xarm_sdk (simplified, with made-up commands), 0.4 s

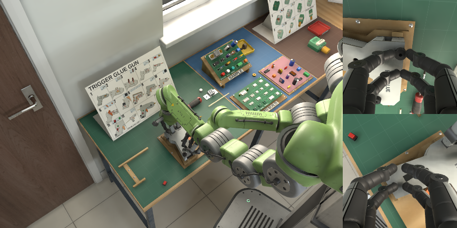R 473 69 818, 38 37 -85, 70 -71 0, 6, tips 18 -11 147, 18 10 146, -18 11 147, -18 -11 147. L 603 27 812, -1 -6 -100, 97 -24 0, 15, tips 20 16 147, 18 -15 147, -18 -6 144, -18 7 144. Base. Camera 122 643 2009, 36 -46 -81, -80 -61 0
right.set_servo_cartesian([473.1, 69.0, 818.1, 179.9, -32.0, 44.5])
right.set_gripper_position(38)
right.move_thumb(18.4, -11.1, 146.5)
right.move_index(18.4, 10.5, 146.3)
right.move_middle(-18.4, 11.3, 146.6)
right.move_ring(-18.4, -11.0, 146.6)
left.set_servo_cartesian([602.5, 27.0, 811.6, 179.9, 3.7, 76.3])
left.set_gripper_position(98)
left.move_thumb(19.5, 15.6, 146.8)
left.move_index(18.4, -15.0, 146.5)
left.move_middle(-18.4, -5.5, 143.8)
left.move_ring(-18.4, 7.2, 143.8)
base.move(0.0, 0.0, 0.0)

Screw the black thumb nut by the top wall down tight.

right.set_servo_cartesian([471.6, 68.1, 811.9, 180.0, -31.8, 44.6])
right.move_thumb(18.4, -10.8, 147.0)
right.move_index(18.4, 10.8, 146.4)
right.move_middle(-18.4, 13.2, 148.4)
right.move_ring(-18.4, -13.1, 147.7)
left.set_servo_cartesian([607.1, 25.5, 812.1, 180.0, 3.7, 92.6])
left.set_gripper_position(132)
left.move_thumb(19.8, 18.7, 147.0)
left.move_index(18.4, -17.9, 146.7)
left.move_middle(-18.4, -8.2, 143.8)
left.move_ring(-18.4, 9.9, 143.8)
base.move(0.1, -0.1, 0.0)
